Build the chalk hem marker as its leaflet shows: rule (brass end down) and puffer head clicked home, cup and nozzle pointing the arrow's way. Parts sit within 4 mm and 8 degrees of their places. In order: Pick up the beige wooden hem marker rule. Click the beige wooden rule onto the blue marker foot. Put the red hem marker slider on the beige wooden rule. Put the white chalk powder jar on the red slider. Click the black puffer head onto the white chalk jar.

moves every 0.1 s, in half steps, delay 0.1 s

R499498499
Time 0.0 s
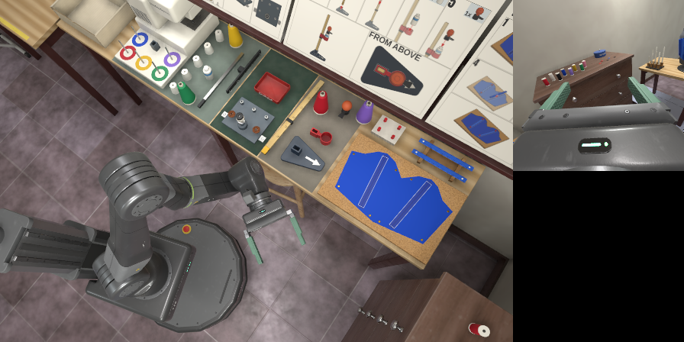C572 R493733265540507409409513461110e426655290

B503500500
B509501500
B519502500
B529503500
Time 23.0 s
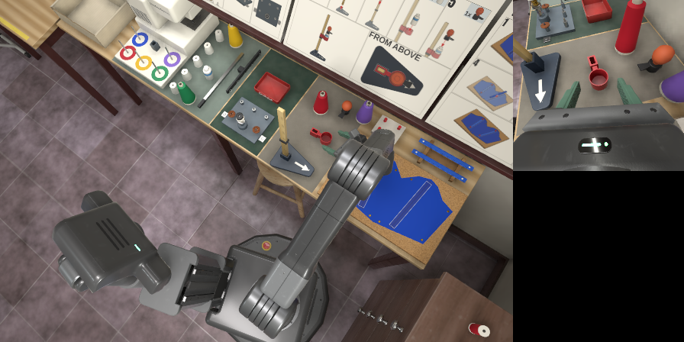C572 R535804372446561558573500568070e535684304

R477534520
R481526518
R484518515
R491508508
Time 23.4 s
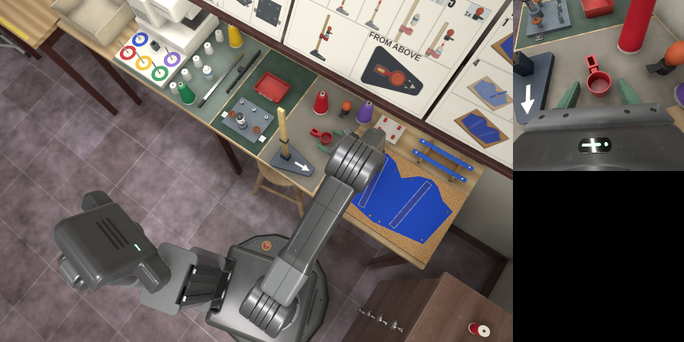C572 R530811376447561558574500568070e534689310

hold
hold
R500498497500500500462
hold
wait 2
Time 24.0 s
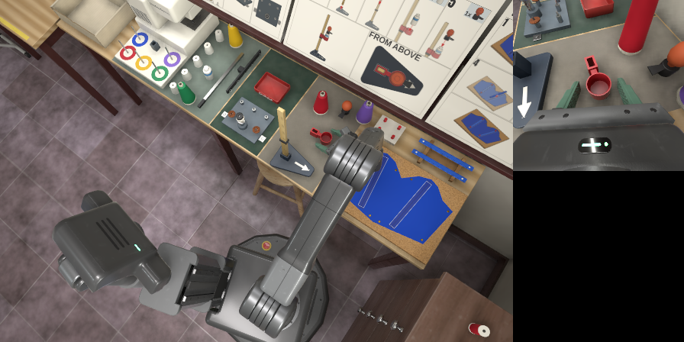C572 R530811377447561558574500568070e534690311

hold
R499500499
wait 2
R499486499
R499470499
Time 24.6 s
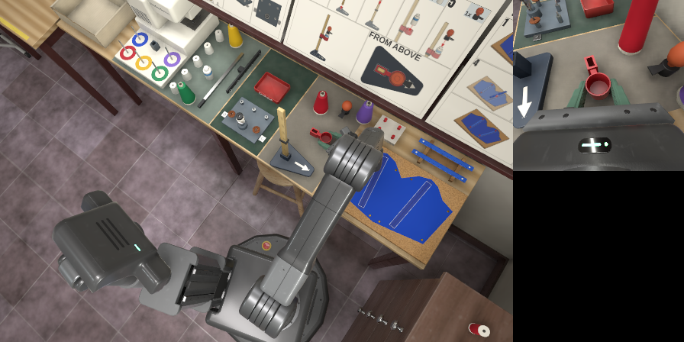C572 R530811377447561558574500568044e534690311

R496448493
R492432483500502500500
R483420466
R476414450500502500500
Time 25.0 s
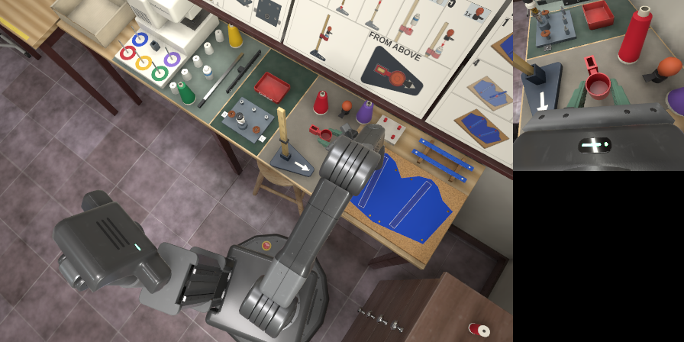C572 R528799375448561559574500567044e531682306

R472414443500502500500
R472414443500502500500
R475410446499502501500
R479406450
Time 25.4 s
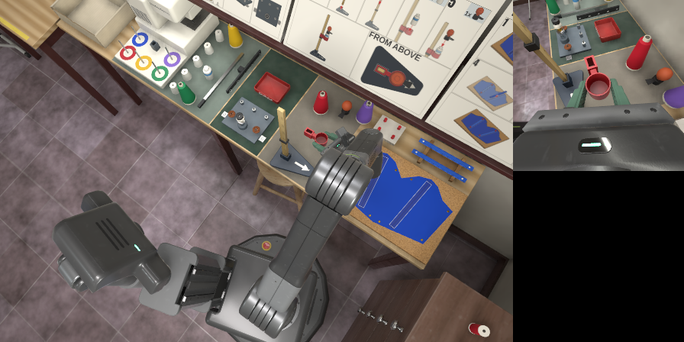C572 R523781363449562560576500565044e523665293

R482404456
R483402460
R485400462500498500500
R485400462
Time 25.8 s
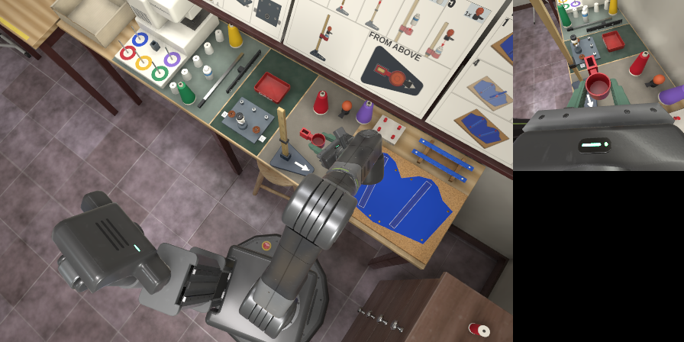C572 R519760354449562560576500565044e512651276

R485400465
R485400465500498500500
R482400464
R479400467499498501500
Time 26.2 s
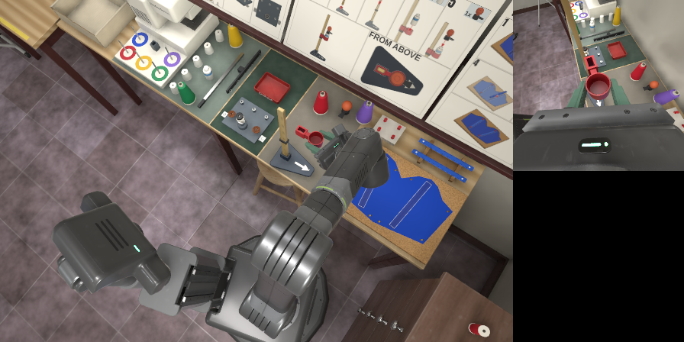C572 R516738346449562559575500566044e500642259

R475400474
R472404483
R469420497
R467438510
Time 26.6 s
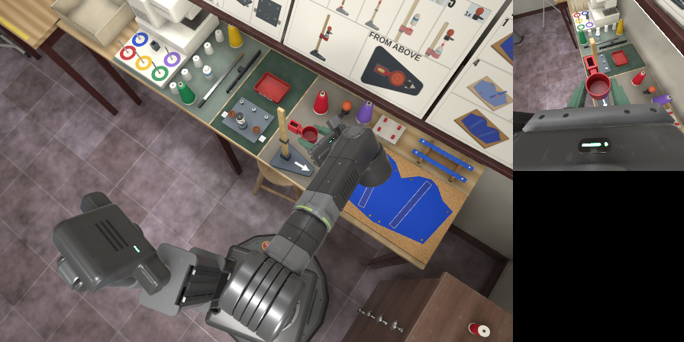C572 R510718342448562558575501566044e490638243

R476458515
R483476514
R491488506
R497496500
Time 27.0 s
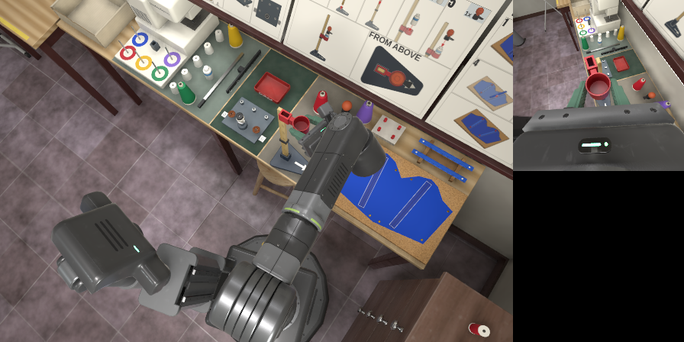C572 R505710345448562558575501566044e486638239

hold
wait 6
R501500496
hold
hold
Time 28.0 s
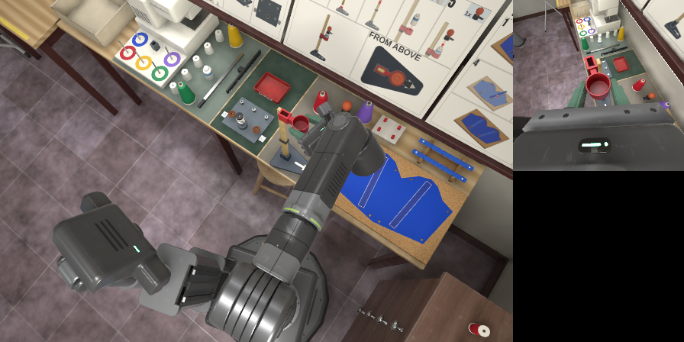C572 R505710345448562558575501566044e486638239

hold
R497498511501500499500
R493498524503500500500
R490500532
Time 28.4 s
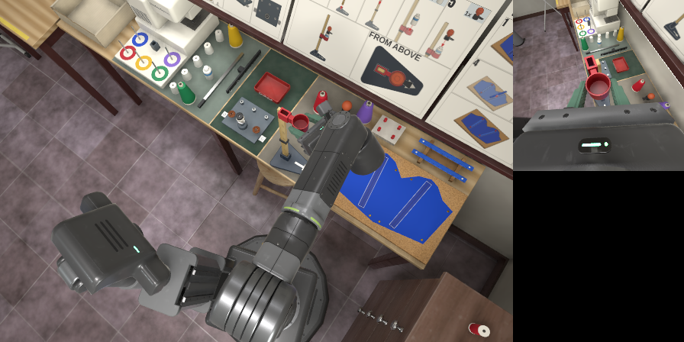C572 R505710347448562559575500566044e487638239

R488504534503500500500
R491512525503500500500
R496516513
R499520501
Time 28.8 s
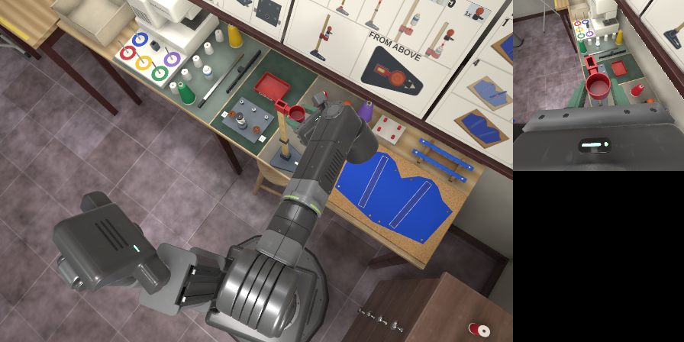C572 R503712353448561560575499566044e488638244

R500524497
R501532496
R501542496
R500560497
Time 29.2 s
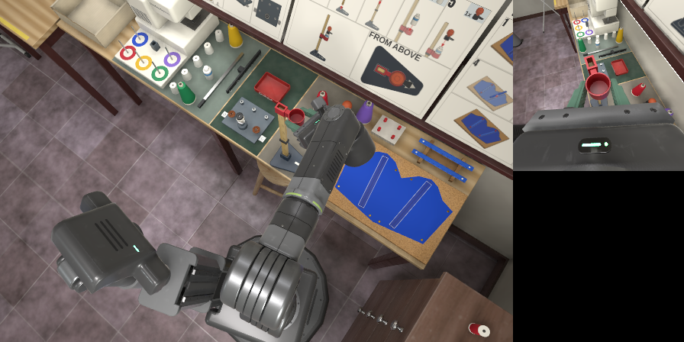C572 R503718353448561560575499566044e490639247

R500576497
R501586496
R501588496
R503586497
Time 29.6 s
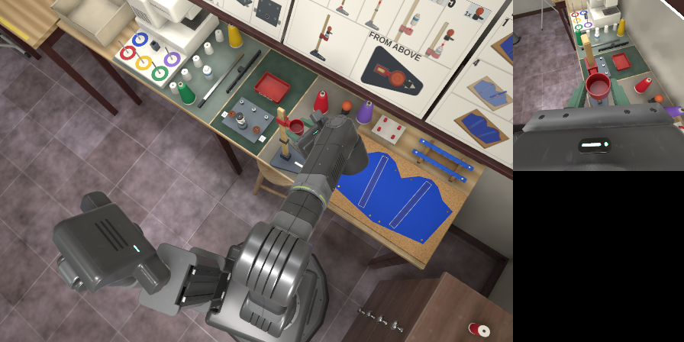C572 R503735353448561560575499566044e493640254

R503586497
R501584496
R501580496
R501566496
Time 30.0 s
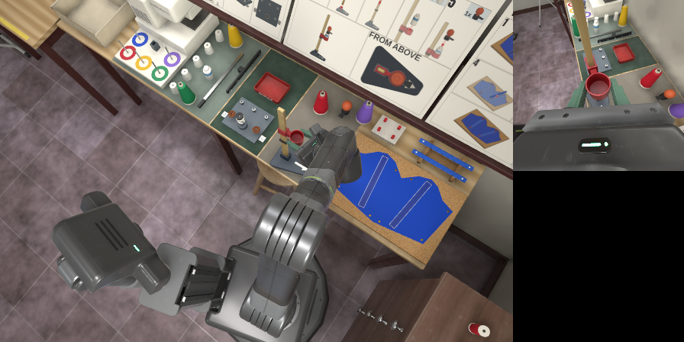C572 R503754354448561560575499566044e500644267

R501552496
R501534496
R503522497500500500510
R503510497
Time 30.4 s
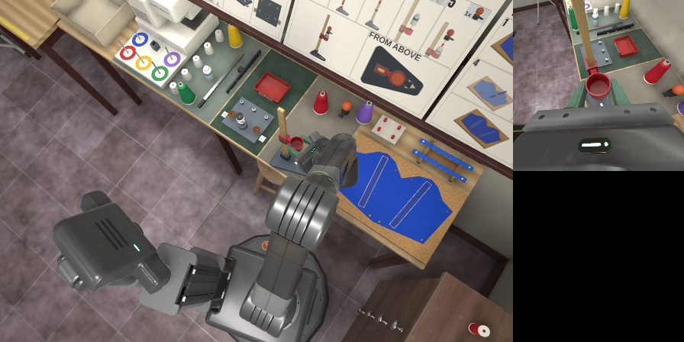C572 R503764353448561560575499566044e505649275

hold
hold
hold
hold
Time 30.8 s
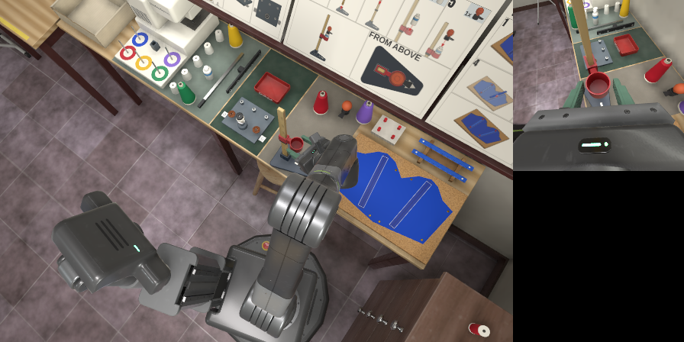C572 R503765353448561560575499566054e506649276

R499498499
R499498499
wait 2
R510496487
R520492475
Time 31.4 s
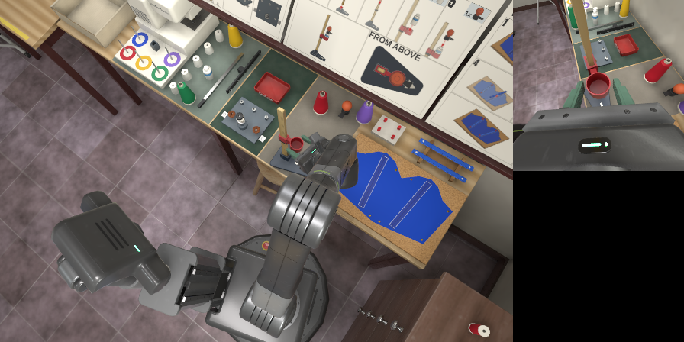C572 R503765353448561560575499566054e506649276

R531486461
R533482454
R516472453
R489462457501502499500
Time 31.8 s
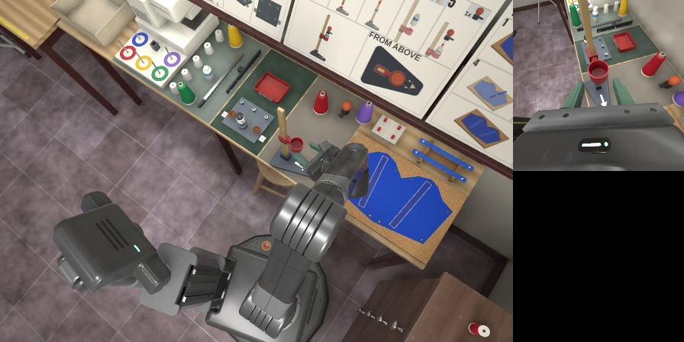C572 R509762345448561560575499566054e507647271

R451456470
R420458484501502499500
R401472505
R397486520500500500506
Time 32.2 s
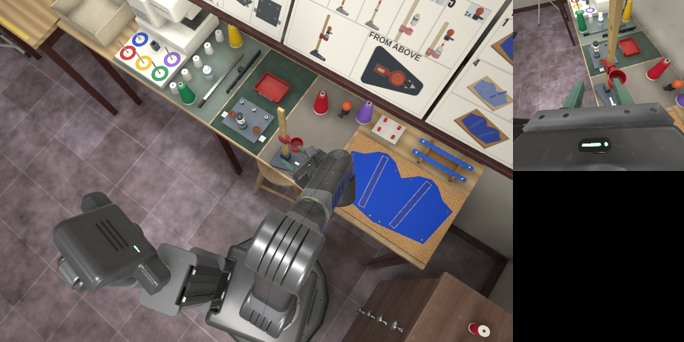C572 R497753340449561561576498565054e498642259

R398502533499500499500
R401512542
R405518551
R410520560500500500500
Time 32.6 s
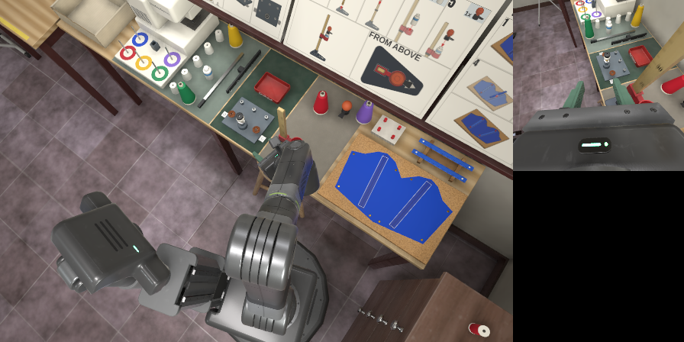C572 R475755348450562561576498565059e489641259

R416522566
R422524571499500499500
R426526576
R430526580
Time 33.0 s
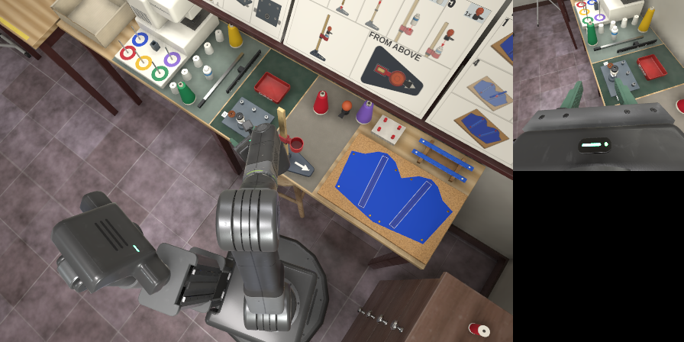C572 R457760363450563560576498565060e484645271

R436528583
R441532586503500500500
R448534590504498501500
R454536593503498503500
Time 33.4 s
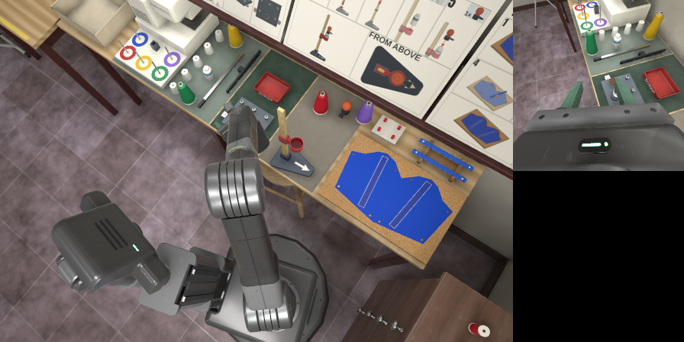C572 R443766382450563560576497565060e476652287

R458538594503496503500
R462538596503496503500
R469540597503494506500
R475540597503494506500
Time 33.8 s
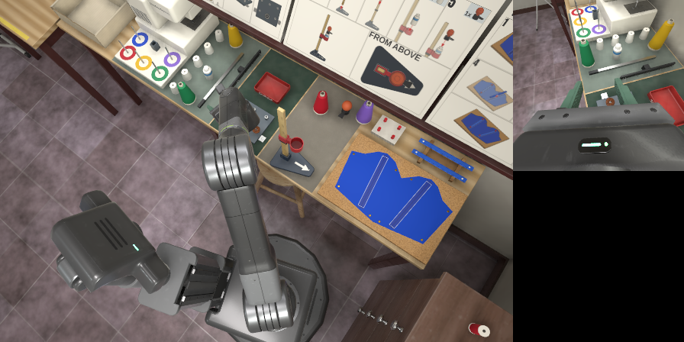C572 R433775402447561559574498568060e471665304

R479540599503494506500
R479540599504492504500
R482542599504492504500
R484542595504492504500
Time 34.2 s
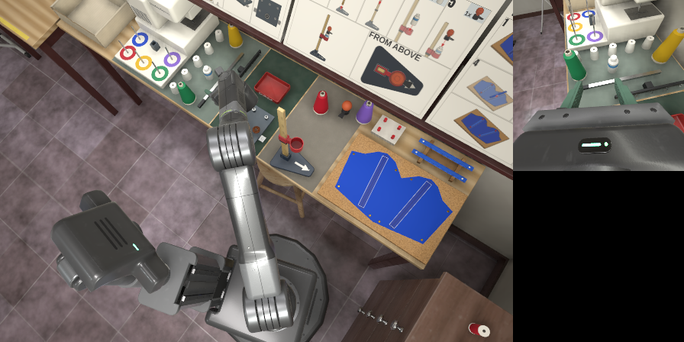C572 R428784424441558557570500572060e468682319

R487538583504494504500
R488530568503496503500
R494520548503498503500
R498514530
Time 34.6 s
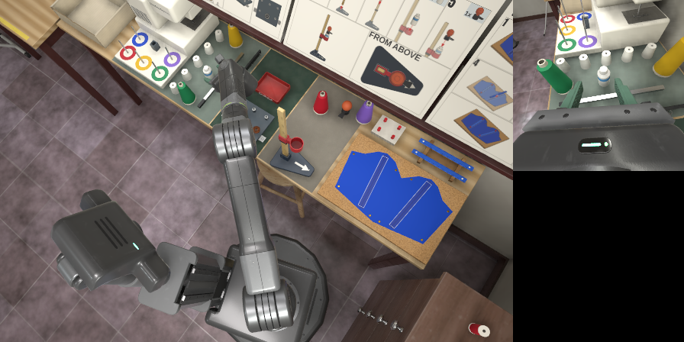C572 R424791440438556555566500575060e466702330

R504506513501500501500
hold
hold
R501498499
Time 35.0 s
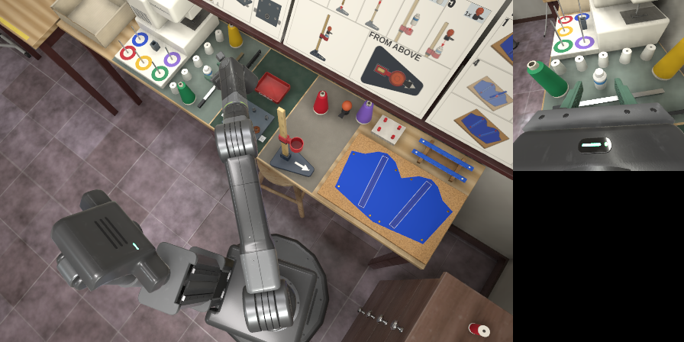C572 R424793443437555555566500575060e466707332

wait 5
R501496499
hold
hold
hold
R497504503
R491514508
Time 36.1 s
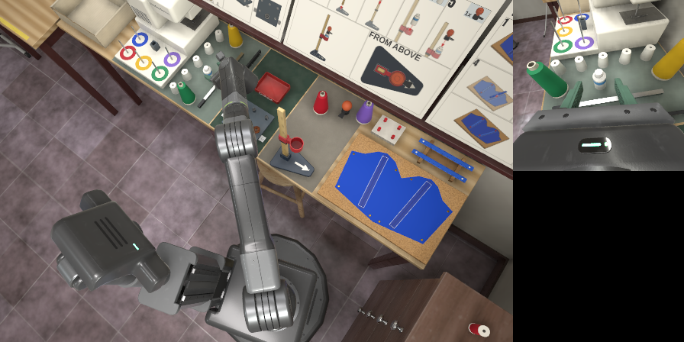C572 R424793443437555555566500575060e466707332

R486522511
R483526514
R480526517
R479526518
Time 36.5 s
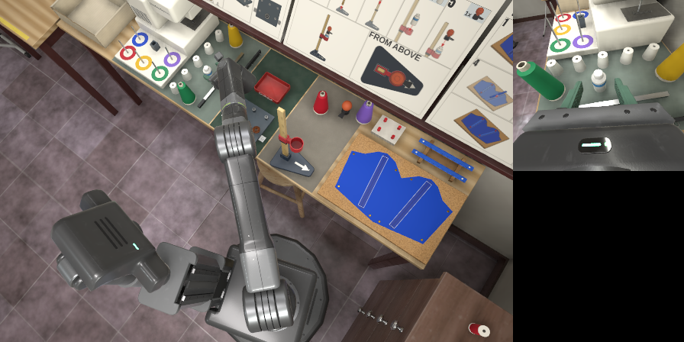C572 R421797446437555555566500575060e464713334

R479524518501498499500
R479522518
R483516514501500501500
R489510508
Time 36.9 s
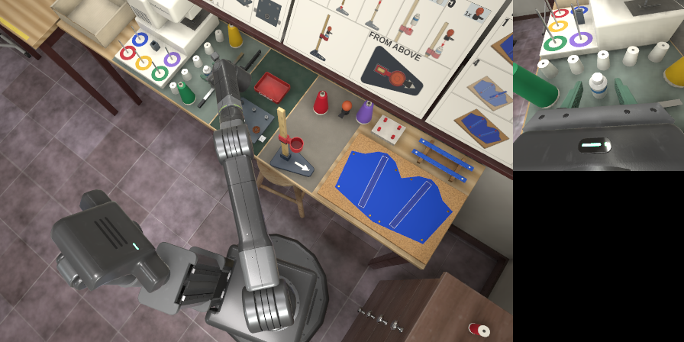C572 R416803451437555555565500576060e461724336

R494502503
hold
hold
R501498496500500500462
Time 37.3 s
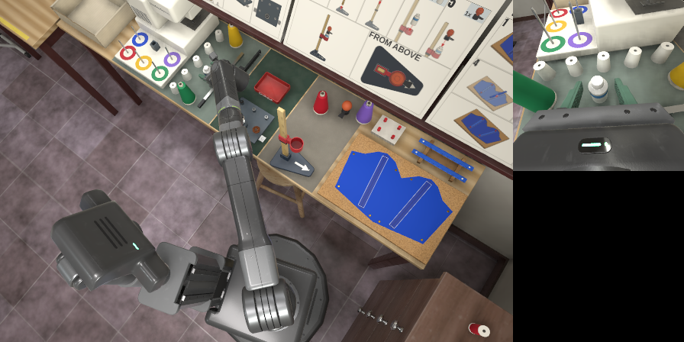C572 R414805452437554555565500576060e460728337

hold
hold
hold
hold
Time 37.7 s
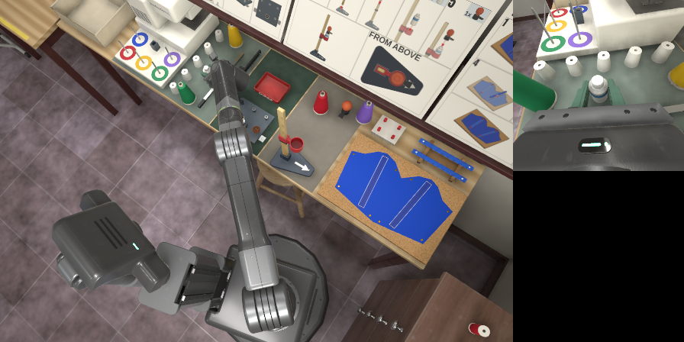C572 R414805452437555555565500576033e460728337

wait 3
R501484499
R503466497
R507444487500502500500
R513432473
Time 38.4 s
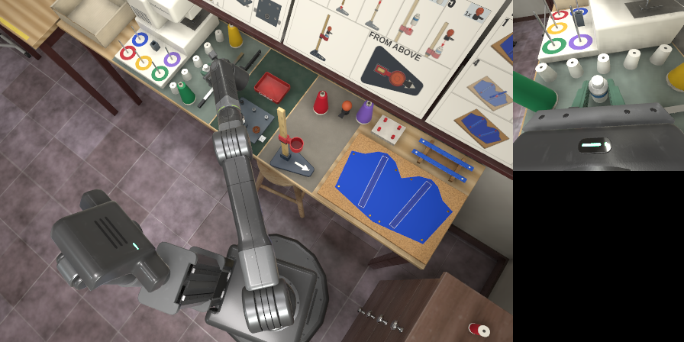C572 R414802452437554555565500576033e460725336

R524430451499506501500
R535438430497508500500
R539442417497510500500
R540448413499510499500
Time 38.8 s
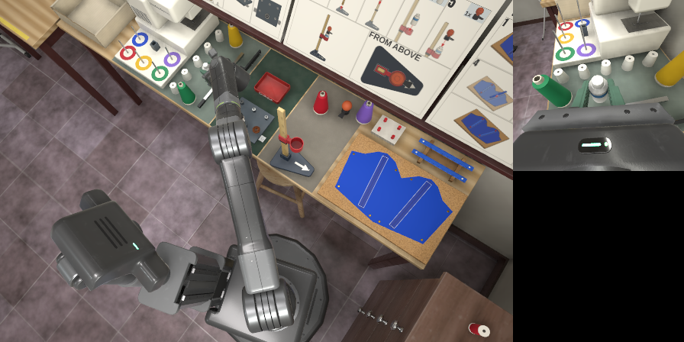C572 R419788443439555557569501573033e463703330

R542450408499510499500
R540450407497512500500
R540452407497512500500
R542456406499512499500
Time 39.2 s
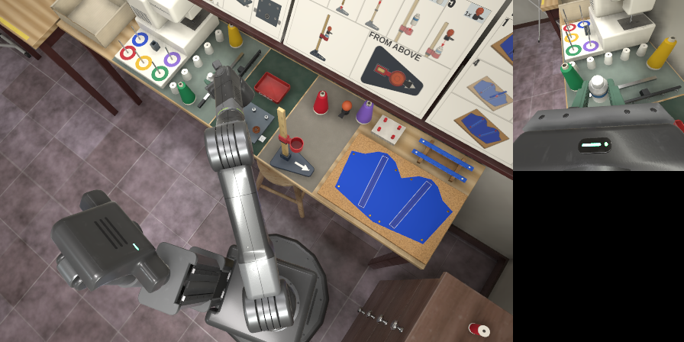C572 R427777424444555562575501566033e467680317

R545456406499512499500
R545458406499510499500
R546460407500510500500
R548460406499510501500
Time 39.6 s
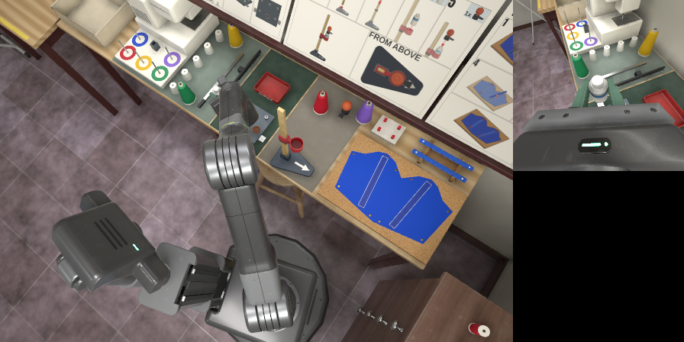C572 R436768404450556566580501559033e472664302

R550460406499510501500
R555464407500510500500
R557468410500510500500
R562470411499510501500
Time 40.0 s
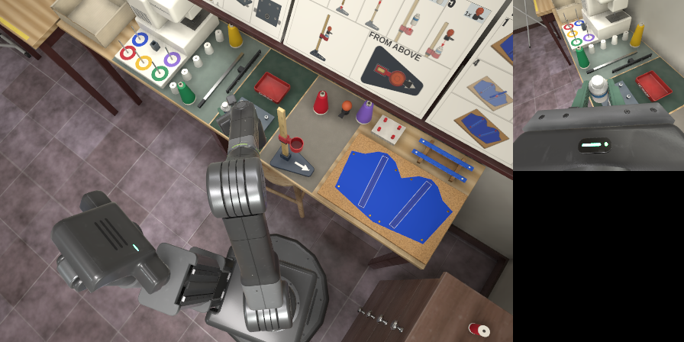C572 R447759384456556570585501553033e478651285

R566472413500510503500
R571474416501510501500
R574478419503508503500
R577480421503508503500
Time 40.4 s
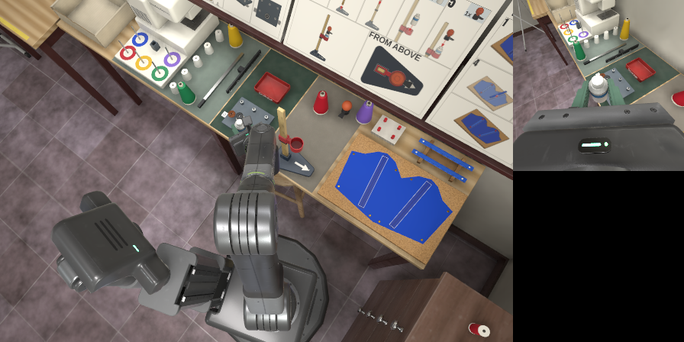C572 R461754365461555573589502546033e484643268

R580482424503510503500
R580484427504510501500
R571486436506508503500
R558490448504508501500
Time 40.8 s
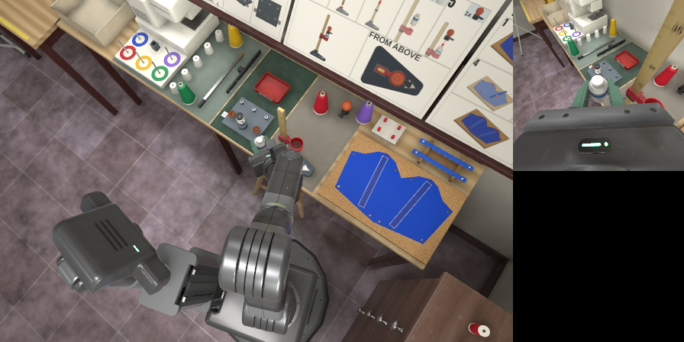C572 R477750349465553577592503540033e488639253

R543494464501506501500
R528494478501504501500
R514496489
hold
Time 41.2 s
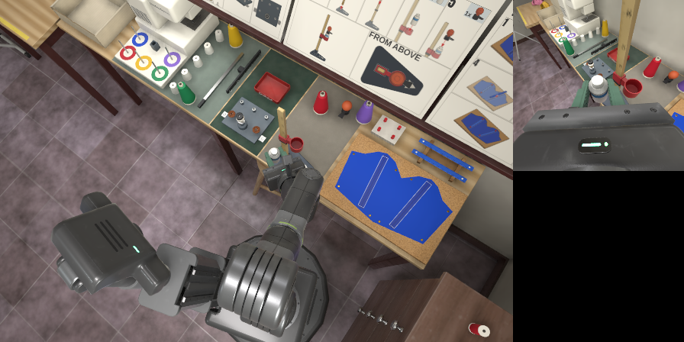C572 R487748340467550580593504536033e488638246

hold
hold
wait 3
R511500506
R522500517
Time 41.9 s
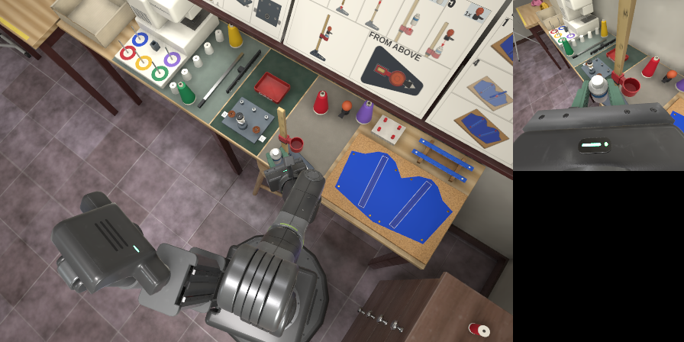C572 R487748340467550580593504536033e488638246

R531500526
R537500529
R538500530
R537500529501502499500
